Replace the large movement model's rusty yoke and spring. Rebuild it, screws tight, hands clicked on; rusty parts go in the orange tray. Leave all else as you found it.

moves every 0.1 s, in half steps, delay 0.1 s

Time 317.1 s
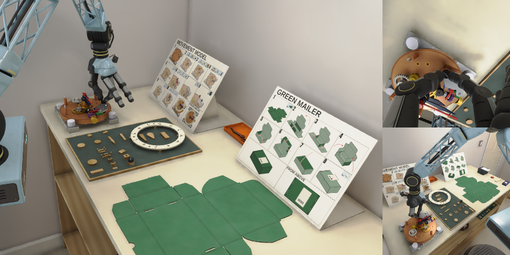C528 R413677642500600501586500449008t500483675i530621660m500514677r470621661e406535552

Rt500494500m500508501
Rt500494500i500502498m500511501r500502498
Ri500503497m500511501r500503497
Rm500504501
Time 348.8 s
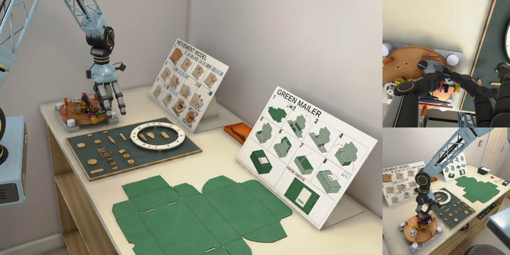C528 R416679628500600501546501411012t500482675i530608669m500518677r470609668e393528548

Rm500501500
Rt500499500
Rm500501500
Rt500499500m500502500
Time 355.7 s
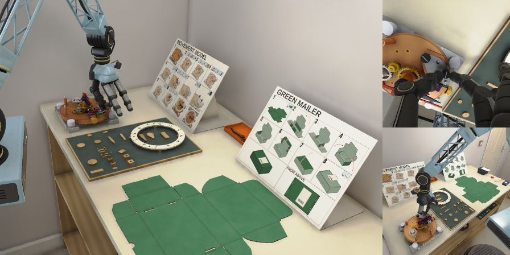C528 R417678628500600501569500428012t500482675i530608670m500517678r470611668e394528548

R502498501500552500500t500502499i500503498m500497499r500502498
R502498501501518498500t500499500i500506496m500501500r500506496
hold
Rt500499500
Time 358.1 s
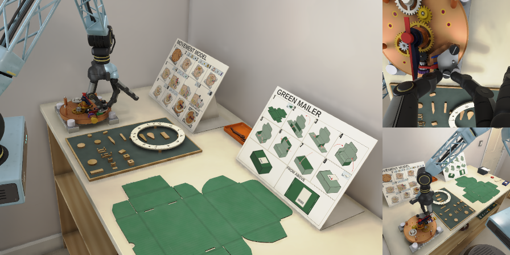C528 R417678627500600501591499541016t500481676i530623659m500520678r470625657e410530542

R499500502500608500500t500512495i500496503m500476491r500494505
R499500502500608500500t500516493i500493506m500471487r500491508
R501500503502608501500i500493505r500491507
R500500504502608501500t500517493i500495504r500492506e458494516
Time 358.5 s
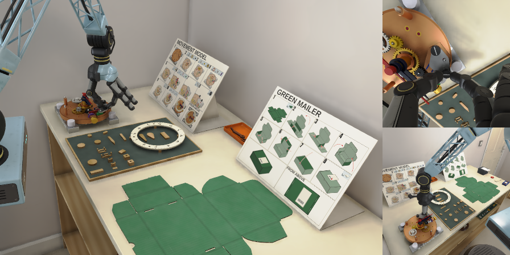C528 R417678627500600500595500468012t500482675i530615665m500517678r470618663e400528546

R501500503500608500500i500495503r500492506
R501500503500606500500t500514494i500495503m500477490r500494504
R503498503500574500500t500506498i500499501m500490497r500499500
Rt500499500i500503498m500499500r500504497
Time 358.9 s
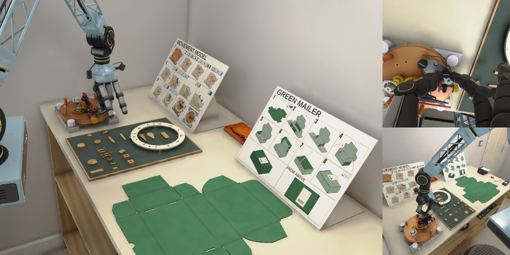C528 R416679628500600501548501412012t500482675i530609669m500517678r470609669e392528549

R504498502501472498500m500500499
R502498501501424498500t500498500m500500499
R501500498501396498500i500504497m500500499e547504481
R501500498500390500500t500497500m500501500
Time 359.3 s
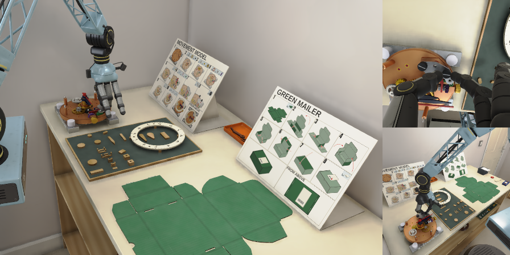C528 R417678628500600501569500428015t500481675i530609670m500519678r470615665e396528547

R499500497500392500500t500496500m500503500
R498500499500392500500i500504497m500503500
R499502497500392500500t500502500i500514489m500498500r500510492
R501500498500392500500t500504500m500496500
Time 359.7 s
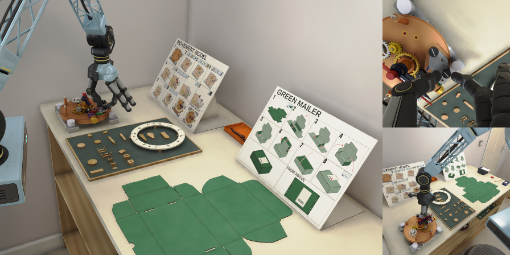C528 R417678628500600501600500496021t500477675i530611668m500521678r470615665e406529544

R501500498500400500500e548512484
R500500500500436500500t500504500m500501500
R500502500500480500500t500504501
R498502499500538500500t500504498i500501499m500490496r500500499
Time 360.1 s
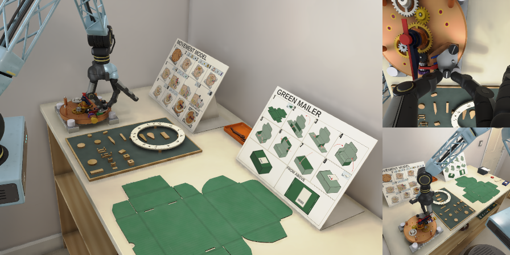C528 R417678628500600501586499550015t500481675i530622659m500520678r470623658e412531542

R500502500500582500500t500502498i500499501m500490497r500498502
R499502502499606502500t500502498i500497502r500497503
R499500502499610502500t500503499i500498502e458492516
R499500502500608500500m500493498r500499500
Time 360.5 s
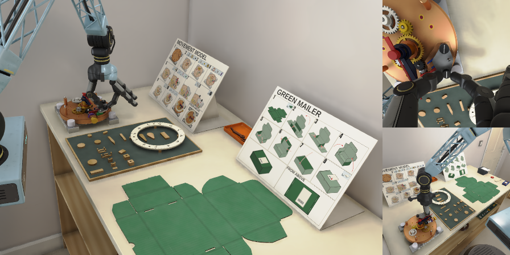C528 R417678628500600500600500498013t500481675i530620661m500518677r470620661e404529545

R499500502501608498500i500497502
R499500502500608500500i500498501r500499501
R501500503502608501500r500497503
R501500503500594500500t500502499i500501500m500496499r500497502e464498513
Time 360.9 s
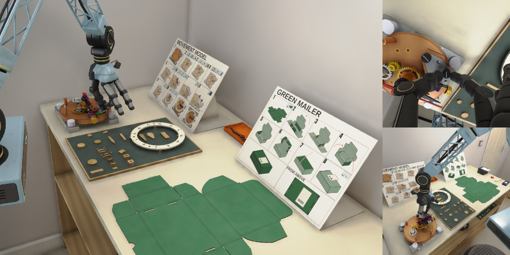C528 R417678628500600501571501429013t500481675i530617663m500518677r470619661e394528548

R501498503500558500500t500501500m500499500r500500499
R502500501500508500500t500499500m500501500r500504496
R501500498501452498500r500505496
R499500497501412498500t500498500m500500499
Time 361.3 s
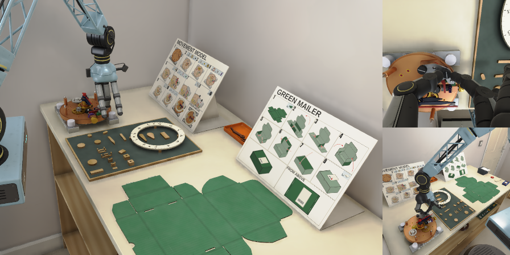C528 R417678628500600501547501412015t500481675i530618663m500519678r470614666e393528548

R499500497498394499500t500498500m500501500r500505496
R501500498498390499500t500497500m500502500r500505496
R500500500500392500500r500503497
R501500498500392500500t500499500i500505496m500501500r500507494e552508481
